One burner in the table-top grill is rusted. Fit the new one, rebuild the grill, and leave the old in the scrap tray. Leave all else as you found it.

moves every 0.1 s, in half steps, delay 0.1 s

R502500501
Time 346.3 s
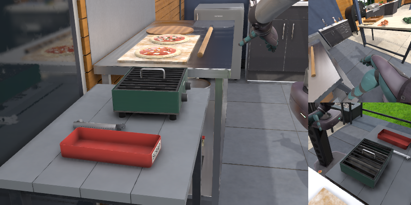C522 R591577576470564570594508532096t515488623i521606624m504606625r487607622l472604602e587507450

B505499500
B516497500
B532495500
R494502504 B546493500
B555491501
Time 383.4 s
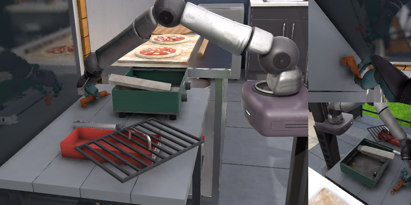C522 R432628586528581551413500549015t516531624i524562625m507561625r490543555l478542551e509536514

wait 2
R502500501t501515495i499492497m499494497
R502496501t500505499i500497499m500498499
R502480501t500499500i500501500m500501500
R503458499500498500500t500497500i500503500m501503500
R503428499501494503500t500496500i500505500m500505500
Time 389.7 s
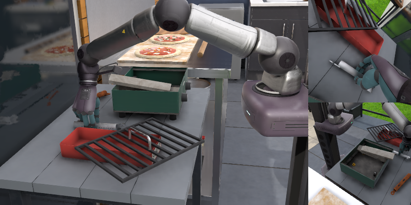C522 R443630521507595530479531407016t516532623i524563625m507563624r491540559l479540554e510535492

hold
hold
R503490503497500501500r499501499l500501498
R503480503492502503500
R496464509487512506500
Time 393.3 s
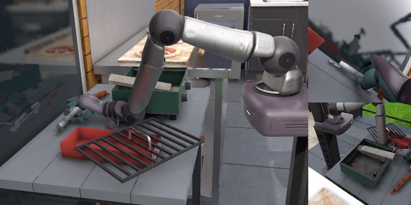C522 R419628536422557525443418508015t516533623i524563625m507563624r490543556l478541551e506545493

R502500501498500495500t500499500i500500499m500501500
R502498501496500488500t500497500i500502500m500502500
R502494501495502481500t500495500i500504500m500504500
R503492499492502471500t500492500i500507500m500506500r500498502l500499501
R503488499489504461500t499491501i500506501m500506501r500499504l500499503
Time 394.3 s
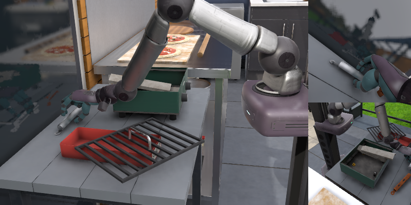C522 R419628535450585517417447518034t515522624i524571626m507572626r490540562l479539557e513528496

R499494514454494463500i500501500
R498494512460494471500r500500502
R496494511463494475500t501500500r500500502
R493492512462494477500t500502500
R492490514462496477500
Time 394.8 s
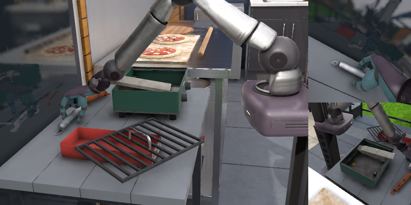C522 R420630535475596488406478525037t515520625i524572626m507572626r490540565l478539559e521523530

R493488517460496476500e550606659
R497488514465496480500e535592610
Re520562564
hold
hold
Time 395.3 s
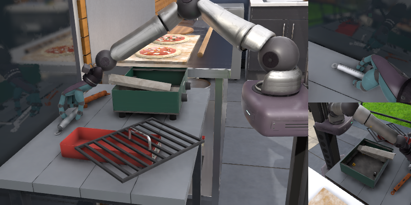C522 R419628537490593465403499525035t515522625i524572626m507572626r490540566l478539559e529539558

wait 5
R501498498
hold
hold
hold
R501498498500502500500t500509500i500492500m500492500
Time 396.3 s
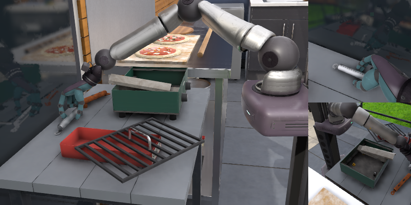C522 R419628536491593464403500525035t515522625i524572626m507572626r490540566l478539559e529540560

R498498499500506500500t500504499i500498499m500498499
Rt501512497i500494498m500495498r500500499l500500499
Rt500506500i500494500m500495500r499500500l501500500
R501498498t500502501i500492501m500496501r500500501
Rt500495501i500498501m500500501r500500501
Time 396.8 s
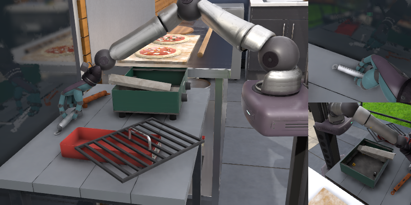C522 R418628536490593464404500527019t515531624i524565625m507565625r490540565l479539559e529539558

Rt501506498i499500499m500499499r500500499
Rt502517494i499498498m499494497r500500497l500500498
Rt502522492i499492497m499491496
Rt501518494i499490497m499491496r500500497l501500497
R503494499t501518494i499488496m500489495r500500497
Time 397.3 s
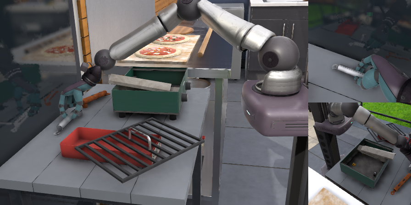C522 R418628536490593464404500527016t516533623i524564625m506565625r490540564l479539558e529539558

R503474499r500500497l501500498
R503448499m500489496r500500497l500500498
R502412501500502500500i498490497r500500497l500500498
R503384499500506500500
R503364499499516502500i498491497m499490496r500501497l500501498
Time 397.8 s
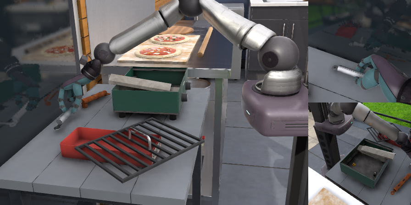C522 R418620536490593464404500528016t515532624i524562624m506563625r490540559l479539554e530536558

R505354498499528502500
R519354505499538502500
R537360516501546503500r499501499l500501499e552380415
R567388537500552504500e569380411
R595420554500558504500e575388405
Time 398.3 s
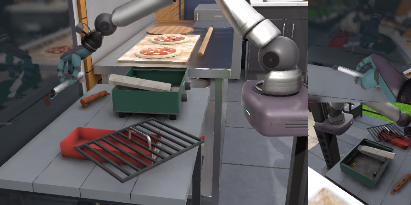C522 R421593538481592467412499548016t515532624i523562625m506563625r490541557l478541552e537515546

R616454566499564504500r500502499l500501499
R626476573499566504500
R631490577499568504500
R635496578498570506500
R635496578498572506500
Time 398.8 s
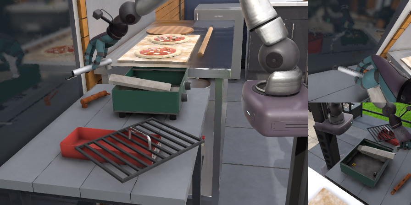C522 R442586551466591478440497580016t515532624i523562625m506563625r490543556l478542551e551496526

R635496578498572506500
R633496577499568504500
R633498577499566504500e532484446
R631500577501562503500e532486463
R631500577501560503500
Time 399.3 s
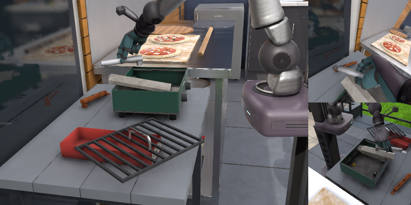C522 R468585567456590494482498598016t515532624i523562625m506563625r490543556l478542551e559489508

R629502576501554503500
R627508575499546502500
R617530569499536502500
R602554559500526500500
R570582540
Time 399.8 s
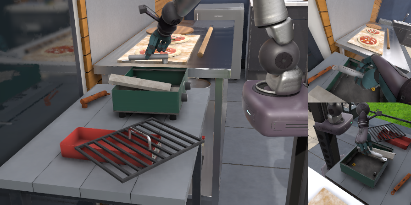C522 R492588582455589509515498599016t515532624i523562625m506563625r490543556l478542551e564487505

R542600525
R522596511498502499500e327596405
R510576502e324622378
R505552498500502500500e357622389
R504538500e399600424
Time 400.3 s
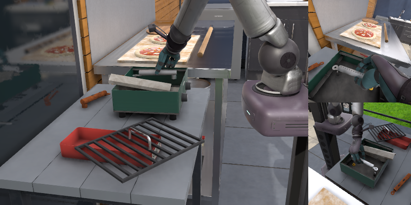C522 R498605586456589510519499598016t515532624i523562625m506563625r490543556l478542551e540499494

R504530501e436570460
R503522503e464540482
Re485520494
hold
hold
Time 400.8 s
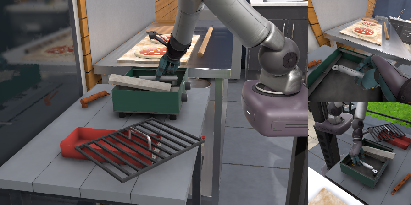C522 R499610587456589511519498598016t515532624i523562625m506563625r490543556l478542551e526513484

hold
hold
hold
Rt501519493i499492497m500490495
R501498503
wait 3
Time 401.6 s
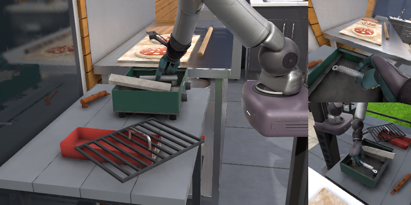C522 R498610587456589511519498598015t515532624i523562624m506563624r490543556l478542551e526513484

hold
R502502501e502494507
R502504501497500501500
R501506503496502500500
R501506503496502500500e514478529
R501508503e508486524
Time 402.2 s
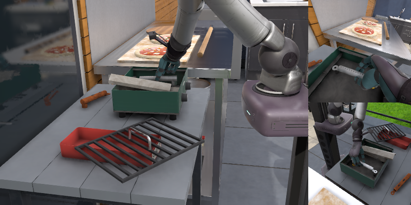C522 R498611587456589510520499598015t515532624i523562624m506563624r490543556l478542551e527512486

R502510501
R504512501
R503512499
R503512499e489512500
R503512499e489514500
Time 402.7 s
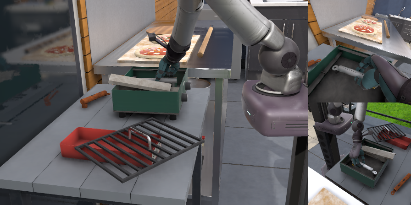C522 R498613587456589509520500598015t515532624i523562624m506563624r490543556l478542551e526512488

R504516500499500504500e479526492
R504518500500500506500
R504514500501500509500
R504512500501500509500
R502508501502500507500
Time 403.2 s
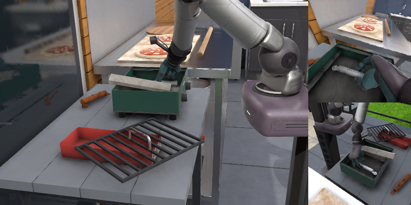C522 R499616587453588509520501598015t514532624i523562624m506564624r490543556l478542551e522517486

R502506501
hold
hold
hold
R502504501t502517495i499494499m500491497
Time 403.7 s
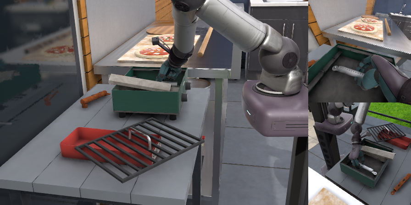C522 R499617587451586510520500598016t514532624i523562624m507563624r490543556l478542551e520521484

R502502501t501507498i500497500m500496499
R502500501t500499500i500501500m500501500
R500498500t500497500i500503500m500503500
R501496498t500496500i500505500m500505500
R499490497500498500500t500484500i500516500m500515500r500498503l501498502
R500484496500492496500t500475501i500525501m500524501r500497504l500499503
R500478496499484491500i500520501m500519501r500500505l501498506
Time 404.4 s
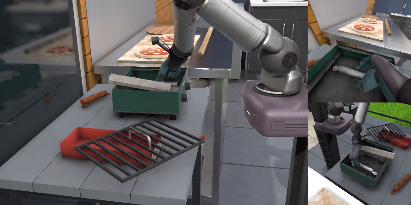C522 R498616587451587510520500598038t514521624i524573625m507574624r490542557l478541552e521520484

R497474497497470486500r500499503l500500504e530456527
R495470496496456481500m500503500r500500502l500500502
R493466497498444478500i500501500r500500502l500500502
R491462495499434476500t501500500r500500502
R492458493501426475500r500500502
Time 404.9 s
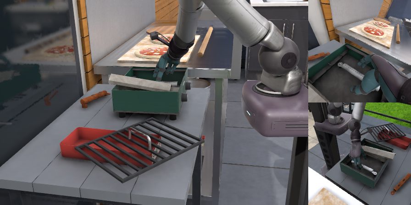C522 R497611585460592497495501600070t514504625i524589626m507589625r490541562l478540557e526512489

R491454490501420475500r500500502l500500501
R488450487505414476500r500500502e527470536
R487450484506408479500e523474535
R485452477509402482500r500499501l501499501
R483456472512398485500
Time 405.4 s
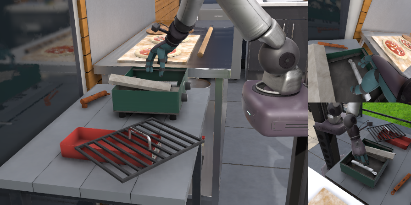C522 R495602582482597483443503582070t515504625i524589626m507589625r490541565l478540559e533505496

R481460467516396491500r500500501
R480464462519394496500
R478470457523392502500
R477476455524392505500
R478484453526392510500
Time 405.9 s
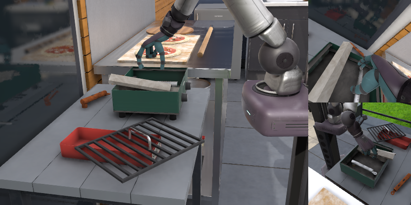C522 R492595575498599489403501525070t515504625i524589626m507589625r490540566l479539560e537501503

R478488451528394515500
R479494449529396520500
R481496450530400522500
R483498455531404525500
R484498457531408525500
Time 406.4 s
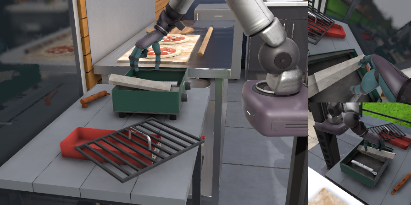C522 R487594566490599505411493455070t515504625i524589626m507589625r490540566l479539560e539499508

R487500463530412527500
R490500466529418526500
R492502471526424527500
R494502476524430526500
R496504481521438523500
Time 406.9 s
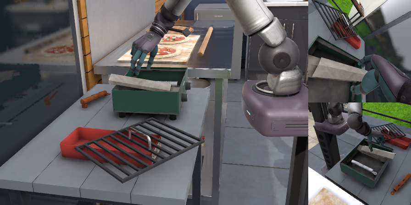C522 R484594560467594512451494413070t515504625i524589626m507589625r490540566l479539560e540499511

R497506486520446521500
R499508491515460517500
R500506496509472510500
R503504499504486506500
hold
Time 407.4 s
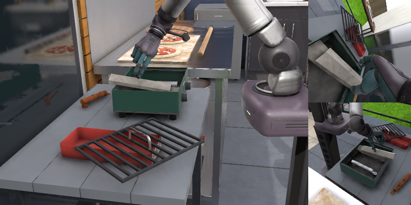C522 R482595557453588509480500402070t515504625i524589626m507589625r490540566l479539560e539500513

hold
hold
hold
R502514501t500501500m500498500
R500530500t500509500i500496500m500495500r500500498l500500499
R500546500t500503500i500499500m500498500r500500499l500500499
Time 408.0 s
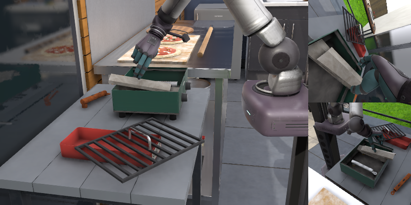C522 R483596557452587509481500402069t515504625i524589626m507589625r490540566l479539560e538501514

R500552500t500511500i499494500m500495500r500500498l500500498
R502550501t500496500i500501500m500503500r500500501l500500501
R502544501
hold
hold
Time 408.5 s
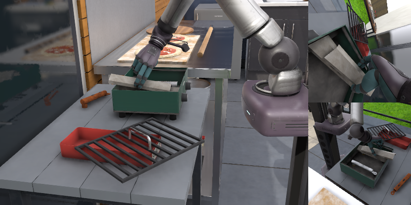C522 R482605557452587509481500402066t515507625i524588626m507588625r490540566l479539559e534505516

R503504499
hold
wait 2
Rt500509500i500489500m500488500
R502500501
Rt500509500i500490500m500490500
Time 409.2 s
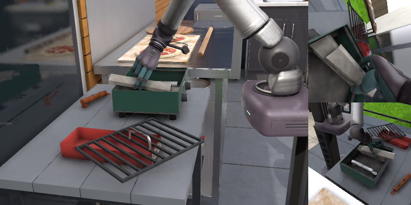C522 R482607557452587509481500402064t515507625i524586626m507587625r490540566l479539560e533505516

Rt500498500i500500499m500499500
Rt500506499i500497499m500497499r500500499l500500499
Rt501514498i499494499m499494498r500500497l501500497
Rt501521497i499490499m499491498
Rt501519497r500500497l501501497
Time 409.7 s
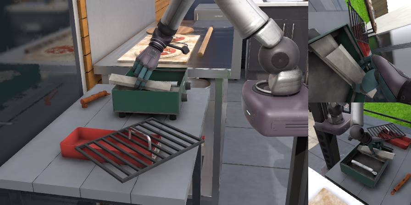C522 R482607557452587509481500402052t515512624i524579625m506579625r490540564l479539558e533505517

Rt501521497i499488499m500489498r500500497l501500497
Rl500500498
Rr500500497l500500498
Rr500500497l500500498
hold
Rr500501498l500501498
hold
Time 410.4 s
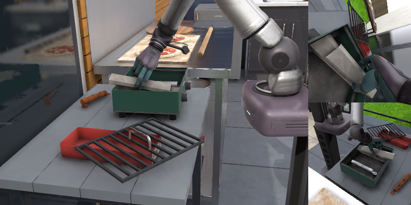C522 R482607557452587509481500402051t515512625i524578625m506578625r491540558l479540553e533505517

R502486501
R502466501r499501499l500501499
R511452517501500498500
R525454546498500493500
R541466578499500487500r500501499
R550482603498502482500e480530552
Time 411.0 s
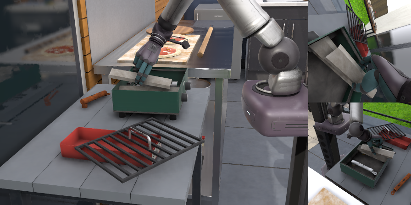C522 R483601559453588509481500402051t515513625i524578626m506578625r490542557l478541551e535504516

R555492612498502482500
R555500612498500482500
R552500599498500484500
R544502581499500487500
R530500557499500491500
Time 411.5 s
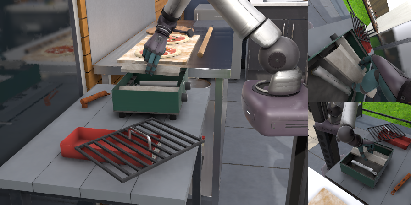C522 R493600580464593508481501402051t515512625i524578626m506578625r490542556l478541551e531510528

hold
R510498513
hold
hold
hold
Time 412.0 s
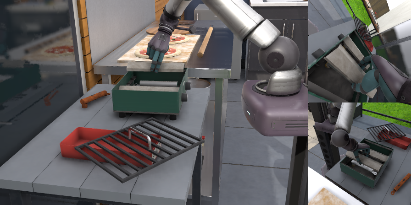C522 R497600587468594507481501402051t515512625i524578626m506578625r490542556l478541551e530514533

hold
Rt500521496r500501499
R501498498
hold
hold
R500502500498500495500
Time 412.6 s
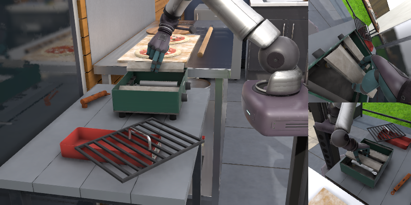C522 R497600587467594507481501402051t515512624i524578626m506578625r490543556l478541551e530513533

R500508500495498490500
R497516501494498487500
R497522501496498488500
R496524500501498492500
R496526499506498496500
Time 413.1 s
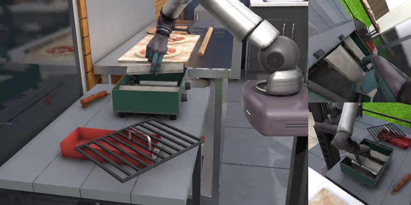C522 R496603588474596505482500402051t515512624i524578626m506578625r490543556l478541551e528516535

R499530497512500502500
R502532494517500507500
R505532493522500509500
R505530491525498508500
R505526491521498506500
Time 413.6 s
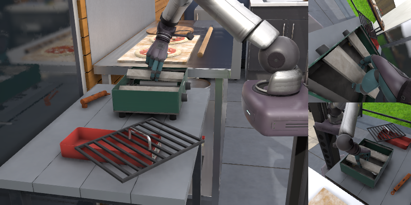C522 R496609587471595514482509402051t515512624i524578626m506578625r490543556l478541551e527517533

R505520493
R503512493
R501506492500500500500
R501502492496500500500
R501502496490500503500
